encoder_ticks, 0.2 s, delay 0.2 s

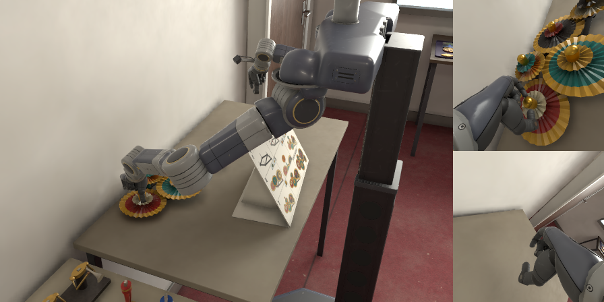R joints 86 59 -85 101 27 -86 67, 437 -479 1002, -1 1 -100, 53 -85 -1, 22, tips 17 21 106, 17 73 107, 7 43 74, -10 40 66, -21 39 60. L joints 37 62 -101 57 92 -34 -35, 592 156 847, 0 1 -100, -69 72 1, 18, tips 17 -24 106, 17 -70 108, 6 -45 63, -10 -43 56, -22 -41 51. Torso joints 683. Base. Camera -148 1166 1735, 34 -79 -50, -92 -40 0
3025,2720,1084,3201,2350,1067,2812,22,17,21,106,17,73,107,7,43,74,-10,40,66,-21,39,60,2469,2758,902,2693,3100,1664,1655,18,17,-24,106,17,-70,108,6,-45,63,-10,-43,56,-22,-41,51,683,0,0,2048

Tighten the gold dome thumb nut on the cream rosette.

3025,2719,1083,3200,2349,1068,2812,22,17,21,106,17,73,107,7,44,73,-10,40,66,-21,39,60,2487,2756,851,2803,2653,1692,2323,19,17,-24,106,16,-70,108,6,-44,73,-10,-41,65,-21,-40,57,683,0,0,2048
